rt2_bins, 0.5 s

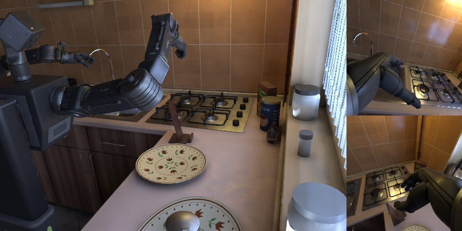R 415 -436 459, 39 54 -75, 78 -63 -5, 35, tips 13 16 104, 18 63 105, 3 63 105, -10 64 102, -23 66 92. L 487 42 396, 34 -77 -54, -94 -33 -13, 81, tips 13 10 103, 18 -89 104, 3 -89 105, -11 -90 102, -24 -88 86. Camera -641 -879 681, 84 37 -40, 37 -93 -7

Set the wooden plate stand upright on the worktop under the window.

0 140 137 105 115 144 195 142 128 128 128 128 128 128 128 128 128 128 128 128 128 128 128 128 128 128 128 128 128 0 128 128 128 128 128 128 128 128 128 128 128 128 128 128 128
